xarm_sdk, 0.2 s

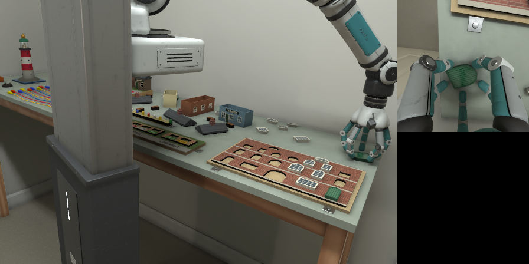R 634 -349 874, 0 0 -100, 51 86 0, 69, tips 0 -42 146, 40 -13 146, 25 34 146, -25 34 146, -40 -13 146. Base. Camera -349 -705 1244, 61 71 -35, 77 -63 6
arm.set_servo_cartesian([633.6, -349.1, 873.8, 180.0, -0.1, 149.1])
arm.set_gripper_position(369)
arm.move_thumb(0.0, -42.2, 146.5)
arm.move_index(40.4, -13.0, 146.3)
arm.move_middle(24.7, 34.2, 146.5)
arm.move_ring(-25.1, 34.1, 146.3)
arm.move_little(-40.0, -13.0, 146.1)
base.move(0.0, 0.0, 0.0)

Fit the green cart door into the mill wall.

arm.set_servo_cartesian([632.3, -349.3, 867.6, 180.0, -0.2, 149.1])
arm.set_gripper_position(329)
arm.move_thumb(0.0, -37.3, 146.4)
arm.move_index(36.4, -12.0, 146.3)
arm.move_middle(21.7, 30.2, 146.5)
arm.move_ring(-22.1, 31.1, 146.3)
arm.move_little(-36.0, -12.0, 146.1)
base.move(0.1, 0.0, 0.0)
